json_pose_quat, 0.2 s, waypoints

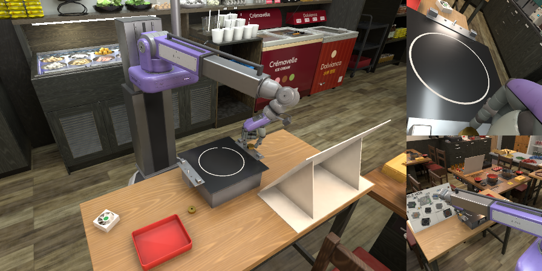R 715 66 114, 0 0 -100, -59 -81 0, 10, tips 15 28 122, 15 70 123, 6 36 86, -9 32 79, -18 32 70. Base. Camera 1265 -534 668, -70 47 -54, 56 83 0
{"arm": {"position": [0.715, 0.066, 0.114], "rotation": [0.001, 0.950, -0.312, 0.000], "gripper": 0.010, "thumb": [0.015, 0.028, 0.122], "index": [0.015, 0.070, 0.123], "middle": [0.006, 0.036, 0.086], "ring": [-0.009, 0.032, 0.079], "little": [-0.018, 0.032, 0.070]}, "base": [0.000, 0.000, 0.000]}

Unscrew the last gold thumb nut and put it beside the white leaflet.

{"arm": {"rotation": [0.001, 0.960, -0.281, -0.001], "thumb": [0.015, 0.026, 0.122], "index": [0.015, 0.068, 0.123], "middle": [0.006, 0.036, 0.087], "ring": [-0.009, 0.032, 0.078], "little": [-0.017, 0.033, 0.070]}}
